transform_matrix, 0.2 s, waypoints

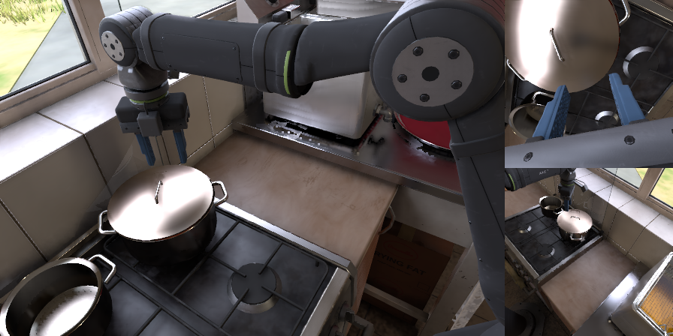R 508 -421 279, 0 -1 -100, -99 15 0, 50. Camera 419 106 659, -11 -76 -64, -98 19 -6
matrix: -0.154 -0.988 -0.001 0.508 -0.988 0.154 -0.006 -0.421 0.006 0.000 -1.000 0.279; gripper: 0.050

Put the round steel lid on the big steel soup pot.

matrix: -0.154 -0.988 -0.004 0.503 -0.988 0.154 -0.003 -0.416 0.004 0.003 -1.000 0.284
